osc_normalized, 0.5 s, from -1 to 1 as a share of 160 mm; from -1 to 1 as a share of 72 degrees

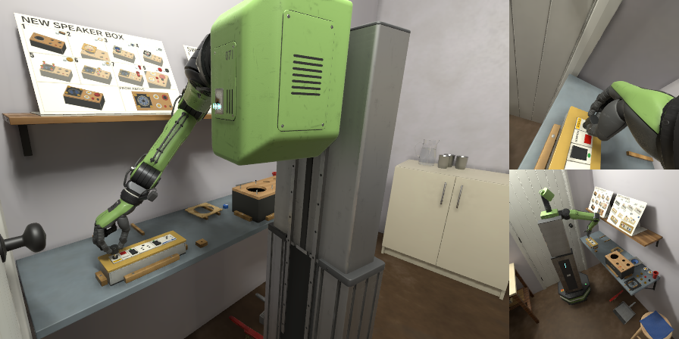R 288 -404 852, 0 1 -100, 100 4 0, 13, tips 15 33 124, 23 61 125, 5 61 125, -10 43 56. Base. Camera 311 381 1271, -52 -82 -25, -85 53 3

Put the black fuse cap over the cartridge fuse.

[-0.003, 0.004, -0.095, 0.000, 0.000, 0.000, 1.00, 0.000, 0.000, 0.000, 0.000, 0.000, 0.000, 0.000, 0.000, 0.000, 0.000, 0.000, 0.000, 0.000, 0.000, 0.000]
